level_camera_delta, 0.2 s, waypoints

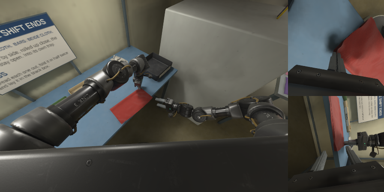R 107 647 358, -83 31 47, -27 -95 15, 61. L -38 649 499, 0 100 -1, -20 -1 -98, 2. Base. Head -3 57. Camera 672, 0 84 54, 100 0 0

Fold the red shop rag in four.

R500500500 L499498500501502499499 B500500500
